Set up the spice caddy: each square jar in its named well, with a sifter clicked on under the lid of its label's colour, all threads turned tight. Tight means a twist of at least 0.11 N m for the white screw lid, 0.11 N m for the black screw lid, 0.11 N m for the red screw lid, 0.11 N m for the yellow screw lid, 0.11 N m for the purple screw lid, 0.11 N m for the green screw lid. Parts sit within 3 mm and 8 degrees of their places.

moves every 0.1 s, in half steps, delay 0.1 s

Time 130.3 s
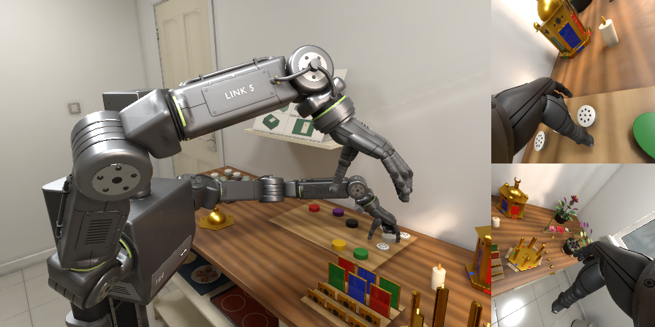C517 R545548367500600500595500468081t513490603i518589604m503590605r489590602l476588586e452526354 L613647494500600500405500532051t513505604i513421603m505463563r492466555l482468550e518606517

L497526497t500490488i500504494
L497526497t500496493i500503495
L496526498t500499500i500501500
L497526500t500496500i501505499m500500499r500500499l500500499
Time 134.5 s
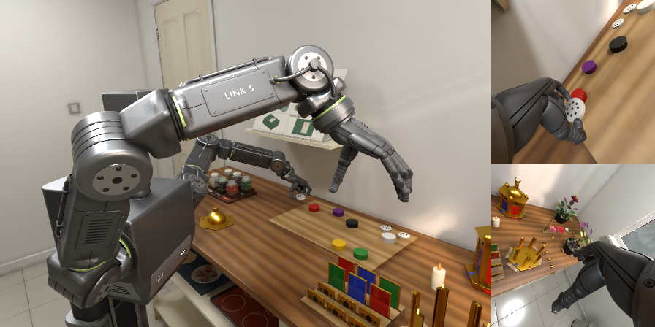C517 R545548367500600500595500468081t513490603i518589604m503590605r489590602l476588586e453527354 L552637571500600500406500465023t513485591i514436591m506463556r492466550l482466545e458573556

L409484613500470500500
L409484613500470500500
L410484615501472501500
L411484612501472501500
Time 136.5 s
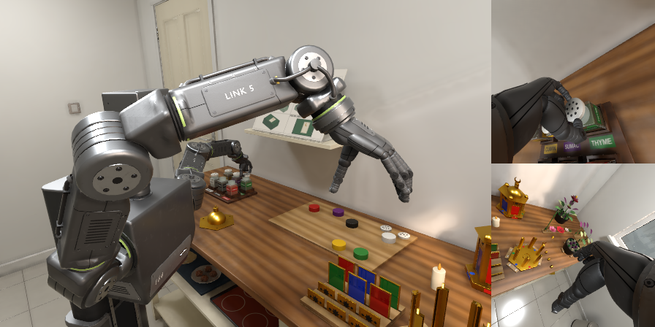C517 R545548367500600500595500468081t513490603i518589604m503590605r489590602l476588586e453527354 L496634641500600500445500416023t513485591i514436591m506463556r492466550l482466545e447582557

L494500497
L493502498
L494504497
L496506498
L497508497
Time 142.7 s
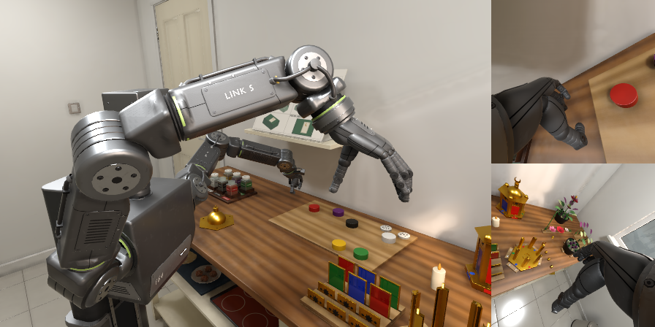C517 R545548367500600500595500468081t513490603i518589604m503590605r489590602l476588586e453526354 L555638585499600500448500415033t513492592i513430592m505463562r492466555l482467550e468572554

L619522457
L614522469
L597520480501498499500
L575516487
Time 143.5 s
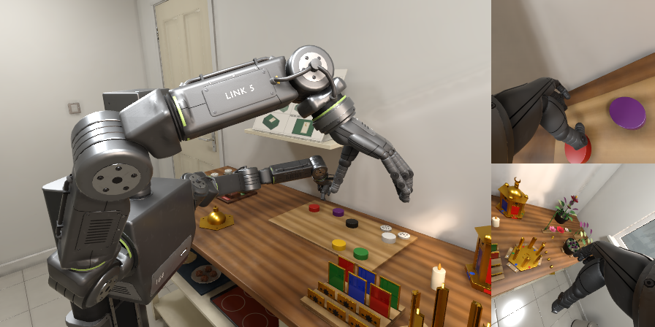C517 R545548367500600500595500468081t513490603i518589604m503590605r489590602l476588586e452526354 L585644578500600500448500414033t513492592i513430592m505463562r492466555l482467550e497604542

hold
hold
L499496499500500500500
hold
hold
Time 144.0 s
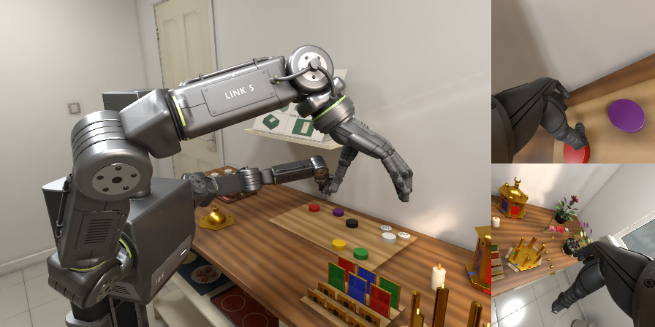C517 R545548367500600500595500468081t513490603i518589604m503590605r489590602l476588586e453526354 L585644578500600500448500414033t513492592i513430592m505463562r492466555l482467550e499604541

hold
B503499499
B510494497
B520488494
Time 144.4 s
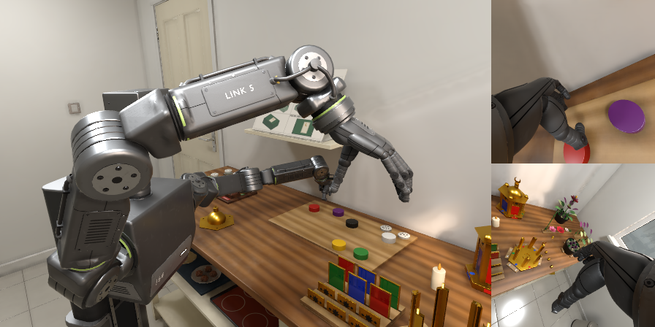C517 R545548367500600500595500468081t513490603i518589604m503590605r489590602l476588586e453526354 L586643578500600500448500414033t513492592i513430592m505463562r492466555l482467550e499604540

B531481491
B541476488
B548471486
B552469485
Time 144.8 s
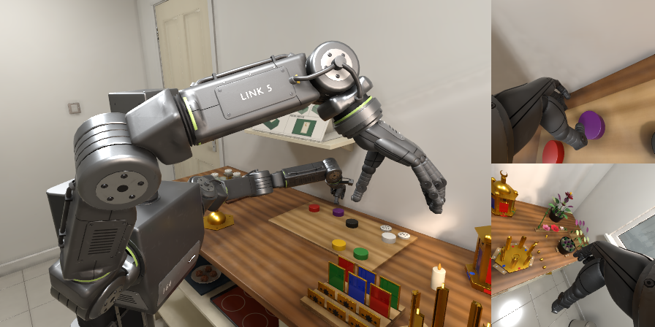C517 R552548353500600500594500466081t513490603i518589604m503590605r489590602l476588586e460527342 L598643563500600500446500416033t513492592i513430592m505463562r492466555l482467550e511604527

B554467485
B554467484
B551469485
B546472486
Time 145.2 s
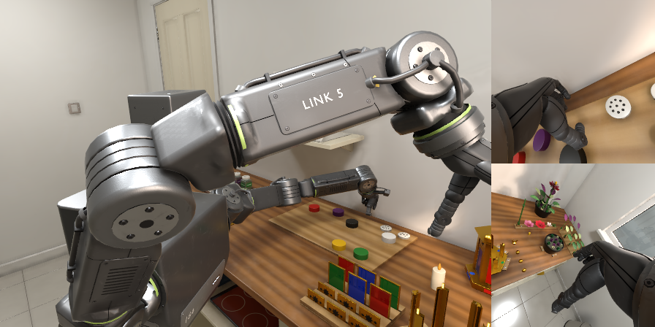C517 R566548326500600500592500462081t513490603i518589604m503590605r489590602l476588586e473526320 L621644534500600500442500418033t513492592i513430592m505463562r492466555l482467550e532604502

B539476488
B531482491
B521488494
L493498504 B509494497
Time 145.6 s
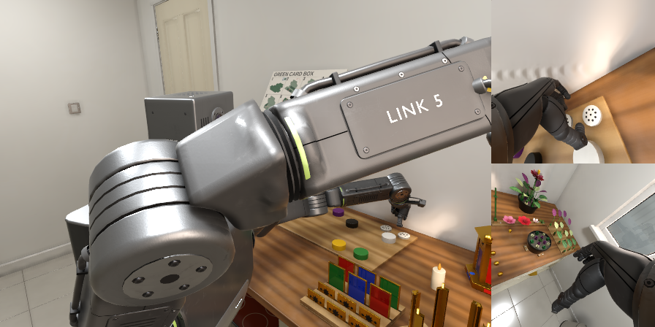C517 R575549305500600500591500458081t513490603i518589604m503590605r489590602l476588586e481526303 L638643510499600500439500420033t513492592i513430592m505463562r492466555l482467550e547604483

hold
hold
hold
hold
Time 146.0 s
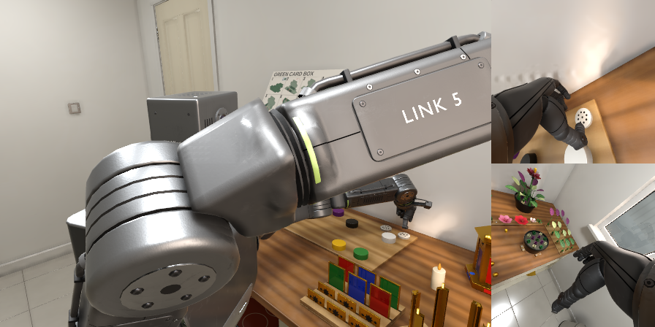C517 R575548303500600500591500458081t513490603i518589604m503590605r489590602l476588586e482526301 L639643508500600500439500421033t513492592i513430592m505463562r492466555l482467550e549604481

hold
hold
hold
hold
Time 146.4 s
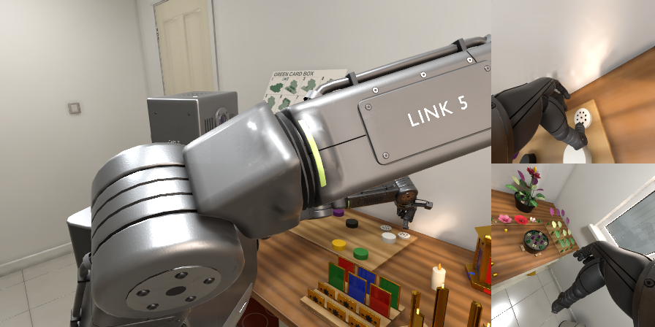C517 R576549302500600500591500458081t513490603i518589604m503590605r489590602l476588586e483526300 L640644508500600500439500421033t513492592i513430592m505463562r492466555l482467550e549604480

hold
hold
hold
hold
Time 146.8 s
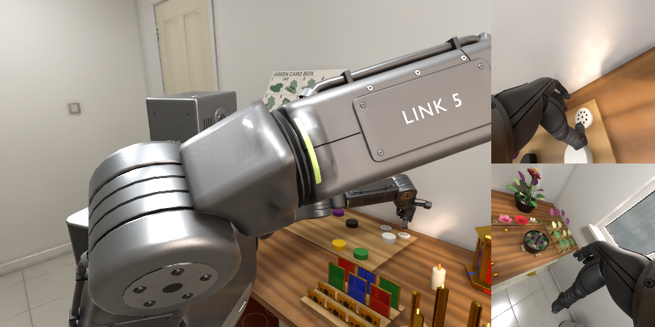C517 R576548303500600500591500458081t513490603i518589604m503590605r489590602l476588586e482526300 L640643508500600500439500421033t513492592i513430592m505463562r492466555l482467550e549604480

L493502507
L490508512
L490520515
L491530511
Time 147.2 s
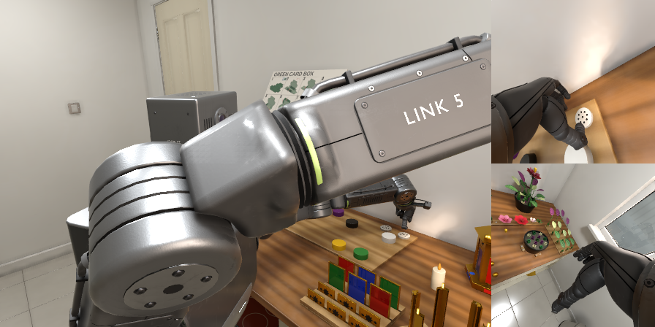C517 R576548303500600500591500458081t513490603i518589604m503590605r489590602l476588586e482526300 L639644509500600500439500421033t513492592i513430592m505463562r492466555l482467550e549604481

L494538505
L496540501
L496540501
L497538500
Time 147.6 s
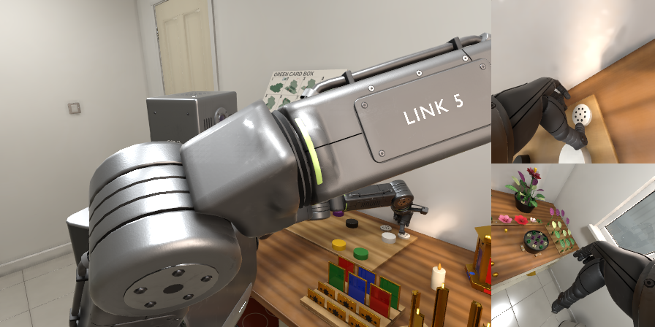C517 R576548303500600500591500458081t513490603i518589604m503590605r489590602l476588586e482526300 L638650510500600500439500421033t513492592i513430592m505463562r492466555l482467550e548606481

L496532498
L496524498
L496514498
hold
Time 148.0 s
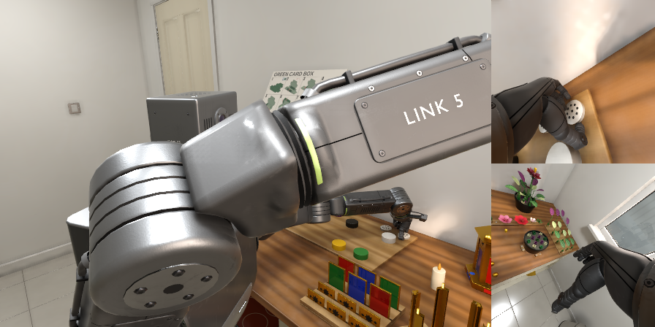C517 R576548303500600500591500458081t513490603i518589604m503590605r489590602l476588586e482526300 L639656510500600500439500421033t512492591i513430592m505463562r492466555l482467550e549608480

hold
hold
Lt500498499i500504500
Lt501492499i501509500
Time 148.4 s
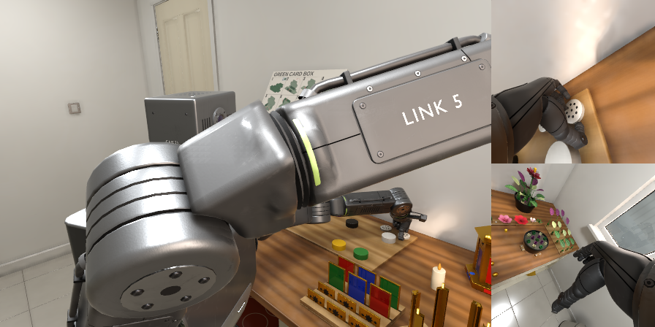C517 R576548302500600500591500458081t513490603i518589604m503590605r489590602l476588586e483526301 L638656510500600500439500421032t513491591i513429591m505463562r492466555l482467550e549608480

Lt501489499i501513500
Lt502488500i502512501
Lt501494501i500505501
Lt500500499i500502500m500500499r500500499l500500499
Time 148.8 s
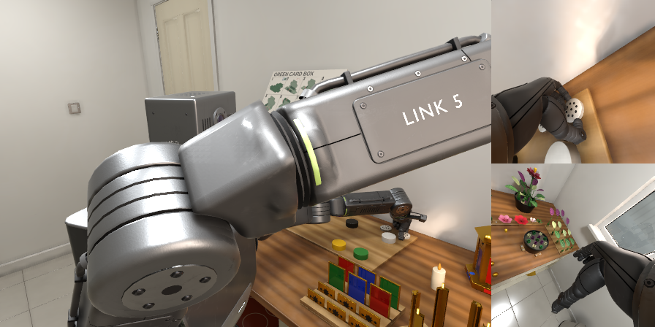C517 R576548302500600500591500458081t513490603i518589604m503590605r489590602l476588586e483526301 L638656510500600500439500421022t513485591i514437591m505463562r492466555l482467550e549608480

L499504499i500502499m500500497r500500497l500500498
L497486500
L494464500t500497500i500503500m500500497l500500498
L486448505500498500500m500500497r500500498l500500498
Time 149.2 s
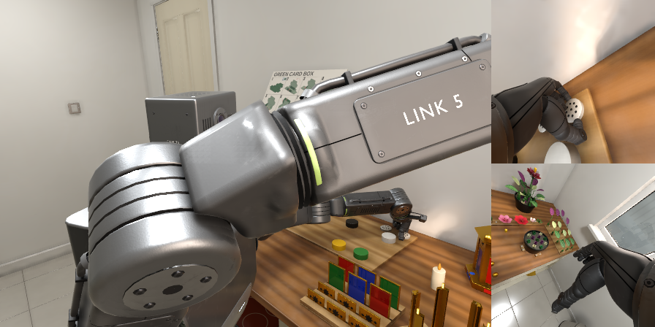C517 R576548303500600500591500458081t513490603i518589604m503590605r489590602l476588586e483526301 L638656510500600500439500421023t513486590i514437591m505463560r492466553l482467548e549608480

L471442513500496500500
L445450530500494500500
L421460547500490500500i500504499m500500498r500499498l500499499
L399472562500488500500
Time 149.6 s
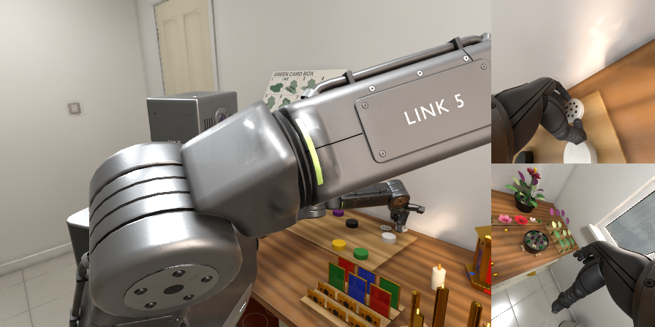C517 R576548302500600500591500458081t513490603i518589604m503590605r489590602l476588586e482526300 L635648513500600500441500420023t513486591i513437591m505463557r492467551l482467546e545604485

L388478565500486500500e418364559
L381480566499484501500e425348535
L378482569499482501500e434368518
L373482573499482501500e438386507
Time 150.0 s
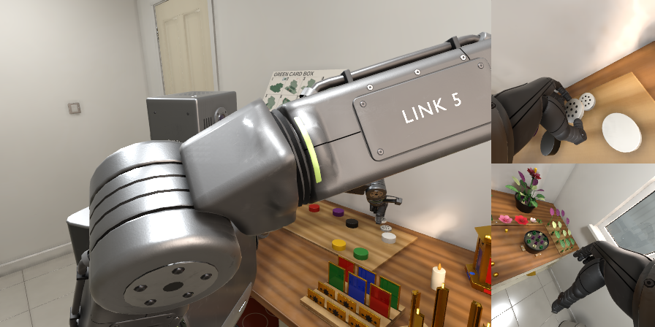C517 R576548303500600500591500458081t513490603i518589604m503590605r489590602l476588586e483526300 L619644523501600501446501416023t513486591i513437591m505463555r492466550l482466546e531584495

L375484574499482501500
L375484577499482501500
L376484576499482501500
L378484574499482501500
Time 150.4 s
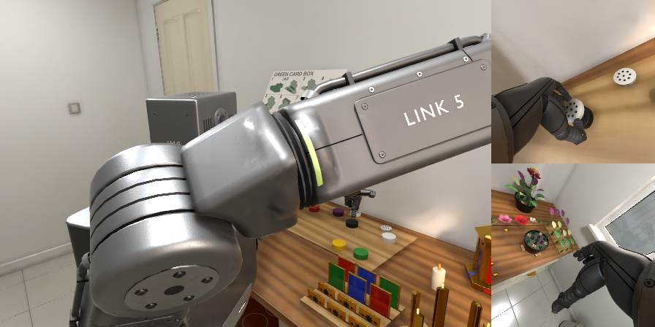C517 R576548302500600500591500458081t513490603i518589604m503590605r489590602l476588586e483527301 L598642534500600501455501411023t513486591i513437591m505463555r492466550l482466546e521566496

L378484572499484501500
L378484572500484500500
L379484573500484500500
L379484573501484501500
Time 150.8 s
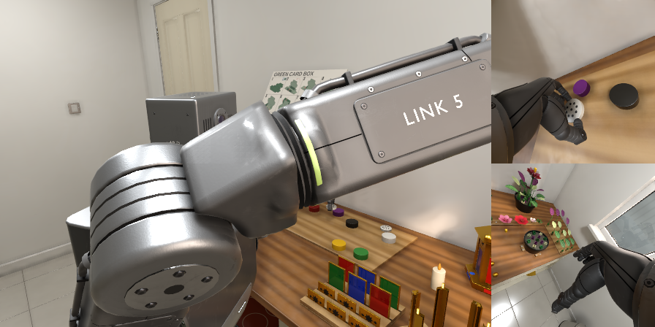C517 R576548303500600500591500458081t513490603i518589604m503590605r489590602l476588586e483527301 L578640547500600500463500407023t513486591i513437591m505463555r492466550l482466546e511558495

L381484572501484501500
L381484572501484501500
L381484572500482500500
L381484572499482501500
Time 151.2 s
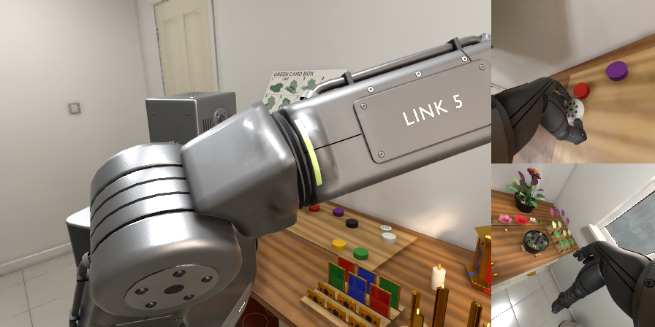C517 R576548303500600500591500458081t513490603i518589604m503590605r489590602l476588586e483527301 L559637559500600500472500404023t513486591i513437591m505463555r492466550l482466546e501555495

L379484570499484501500
L379484570501484501500
L379486570501484501500
L381486572501484501500
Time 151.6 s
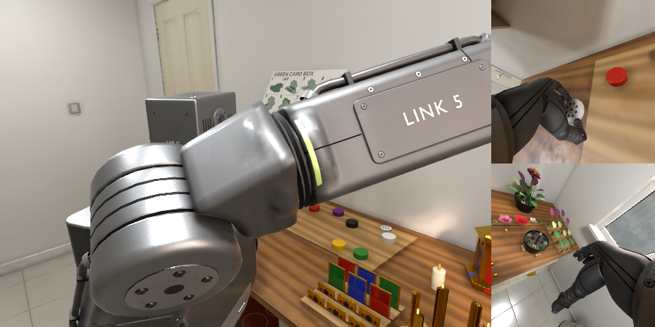C517 R576548303500600500591500458081t513490603i518589604m503590605r489590602l476588586e483527301 L539635571500600500481500402023t513486591i513437591m505463555r492466550l482466546e491557496

L381486572500484500500
L381486572500484500500
L382486570500484500500
L385486568501484501500
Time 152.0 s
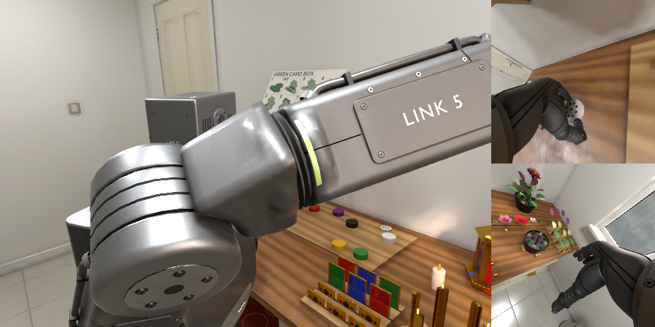C517 R576548303500600500591500458081t513490603i518589604m503590605r489590602l476588586e483527301 L519633583500600500491500400023t513486591i513437591m505463555r492466550l482466546e482564498

L392486563501484501500
L409492553501486501500
L431500541501490501500
L455508526
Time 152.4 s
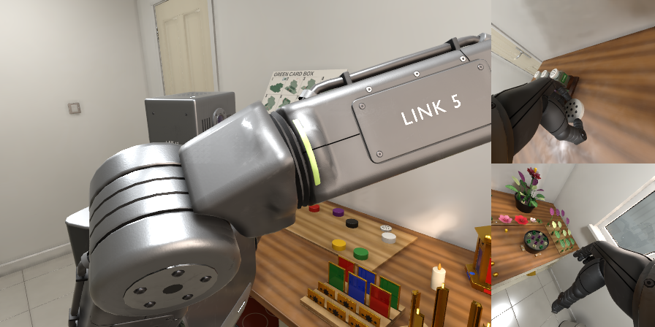C517 R576548303500600500591500458081t513490603i518589604m503590605r489590602l476588586e483527301 L501631593500600499499499400023t513486591i513437591m505463555r492466550l482466546e478573500

L476512515
L489510505
hold
hold
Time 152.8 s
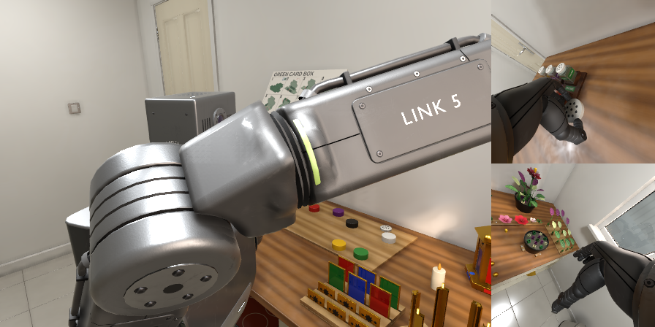C517 R576548303500600500591500458081t513490603i518589604m503590605r489590602l476588586e483527301 L496633597500600500502500400023t513486591i513437591m505463555r492466550l482466546e479579501

hold
B499500500
B493504499
B481511498
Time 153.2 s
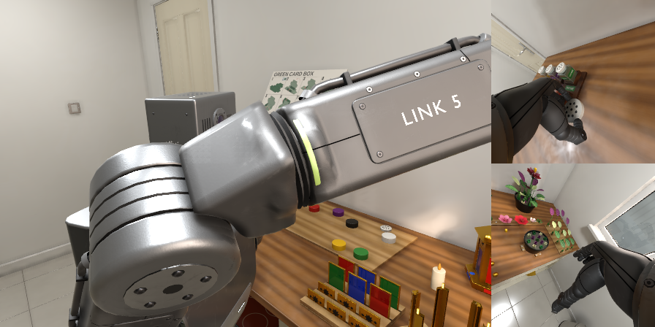C517 R576548303500600500591500458081t513490603i518589604m503590605r489590602l476588586e483527301 L495633597499600500502500400023t513486591i513437591m505463555r492466550l482466546e479579501

B467519496
L491506508 B456525495
B451528494
B450528494
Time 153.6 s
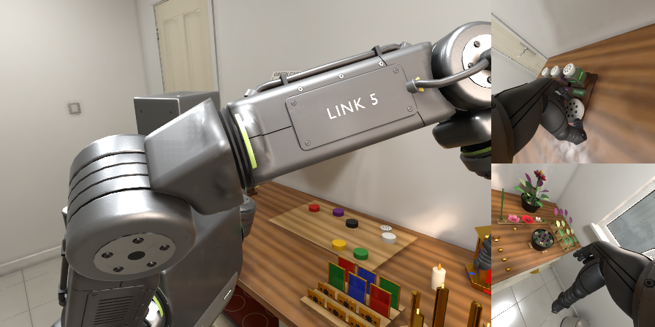C517 R564548315500600500590500457081t513490603i518589604m503590605r489590602l476588586e473526312 L488633610499600500500500400023t513486591i513437591m505463555r492466550l482466546e472580512

B454526495
B462521496
B474514497
B488507498
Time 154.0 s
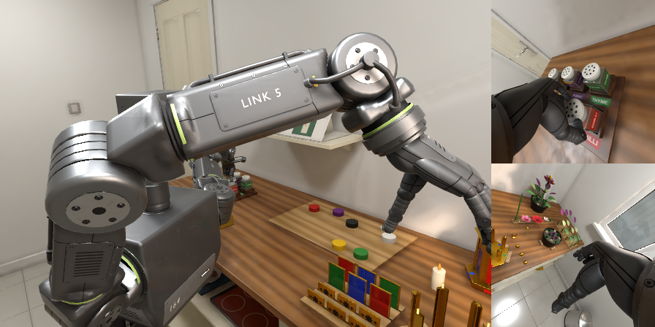C517 R550548332500600500590500456081t513490603i518589604m503590605r489590602l476588586e459527330 L478634628500600500499500400023t513486591i513437591m505463555r492466550l482466546e461579530

hold
hold
hold
hold
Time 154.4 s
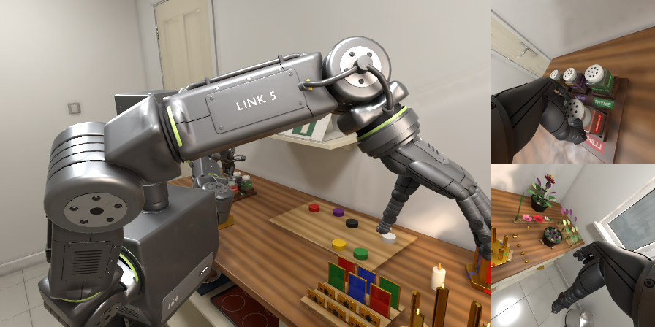C517 R551549331500600500589500455081t513490603i518589604m503590605r489590602l476588586e457527332 L479633628499600500499500400023t513486591i513437591m505463555r492466550l482466546e459578533

hold
hold
hold
hold
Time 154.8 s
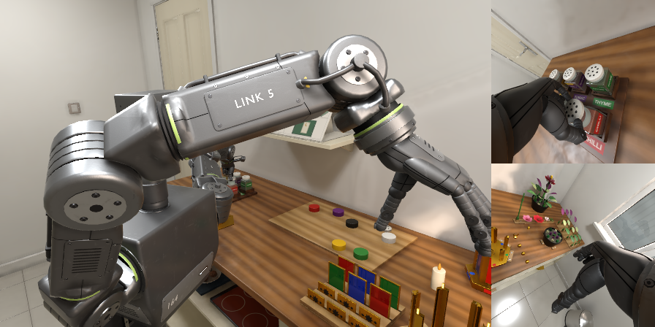C517 R550548333500600500590500455081t513490603i518589604m503590605r489590602l476588586e457527333 L478634629500600500499500400023t513486591i513437591m505463555r492466550l482466546e460579533

hold
hold
hold
L497500494
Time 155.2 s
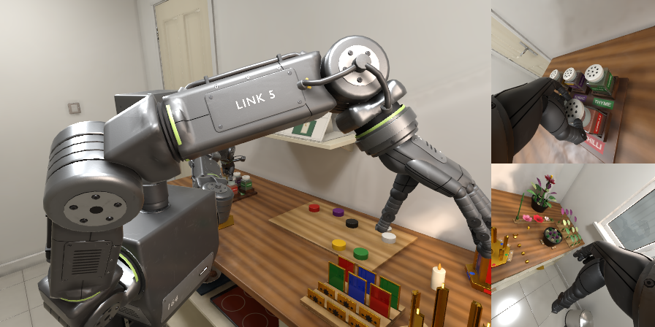C517 R550548332500600500589500455081t513490603i518589604m503590605r489590602l476588586e457527333 L478633629499600500499500400023t513486591i513437591m505463555r492466550l482466546e460579533

L497502489
L496504487
L497506491
L496510496
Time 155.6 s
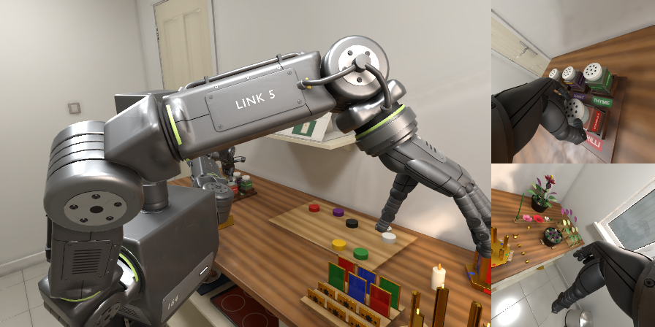C517 R550548332500600500589500455081t513490603i518589604m503590605r489590602l476588586e457527333 L478634627499600500499500400023t513486591i513437591m505463555r492466550l482466546e458578533

L499512499
L499510499
L499506499
L499504499
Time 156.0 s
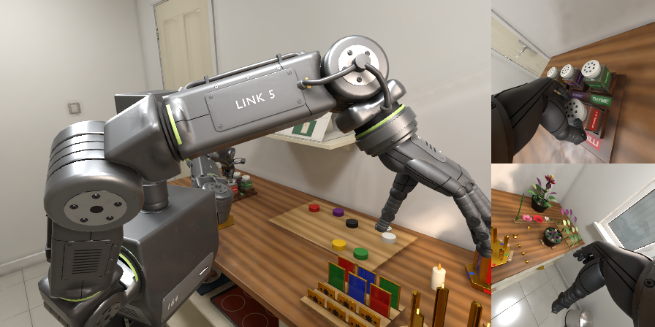C517 R550548332500600500589500455081t513490603i518589604m503590605r489590602l476588586e457527333 L478636627499600500499500400023t513486591i513437591m505463555r492466550l482466546e458578533

L499504499
hold
L499502499
hold
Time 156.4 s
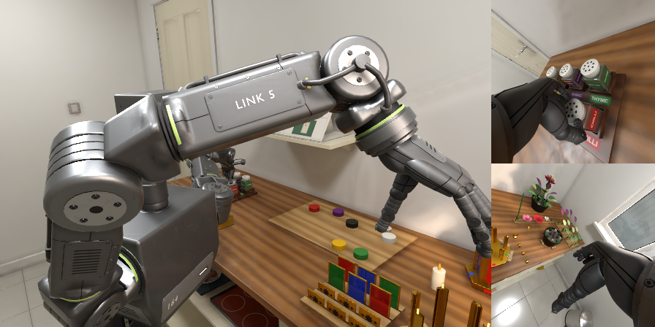C517 R550548332500600500589500455081t513490603i518589604m503590605r489590602l476588586e457527333 L478637627499600500499500400023t513486591i513437591m505463555r492466550l482466546e458579533

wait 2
Lt500499500i500502500
L499496499t500501500i500501500
Li500499500
Lt499502500i500498500
L497496497t498502500i499497500
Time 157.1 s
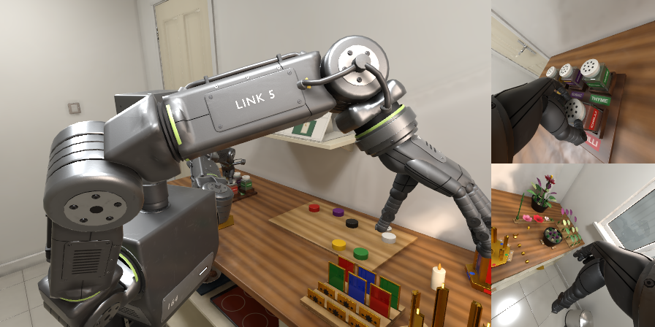C517 R550548332500600500589500455081t513490603i518589604m503590605r489590602l476588586e457527333 L478637627499600500499500400025t513487591i513436591m505463555r492466550l482466546e458579533

L497494497t500503500i500497500
L497488500t500502500i500497500m500500502r500500501l500500501
L497482500t501501500m500500504r500500502l500501502
L497484500m500500505
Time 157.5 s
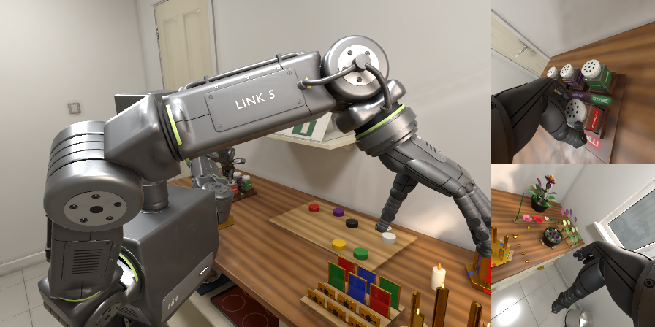C517 R550548332500600500589500455081t513490603i518589604m503590605r489590602l476588586e457527333 L478636627499600500499500400029t512490591i513432591m505463556r492466550l482466546e458579533

Lm500500504r500500502l501501502
Lm500500503l501501502
Lr500500502l500500501
Ll500500501
Lr500500502l500500501
Lt501493500i500506500
